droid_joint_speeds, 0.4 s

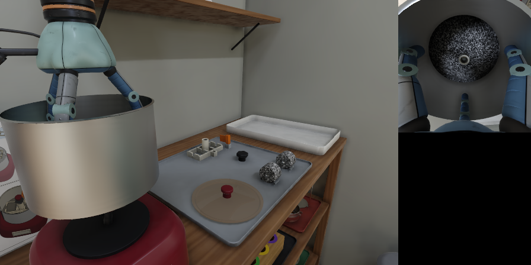R joints -10 13 90 -1 69 61, 473 85 280, 0 1 -100, 64 -77 0, 142, tips 0 -85 143, 74 43 145, -71 42 146. Torso joints 262. Base. Camera 166 258 385, 52 -79 -33, -84 -54 -2

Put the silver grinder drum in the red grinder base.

[0.00, 0.09, 0.20, 0.00, -0.29, 0.00, 0.00, 0.000, 0.000, 0.000, 0.000, 0.000, 0.000, 0.000, 0.000, 0.000, 0.000, 0.000, 0.000, 0.000]
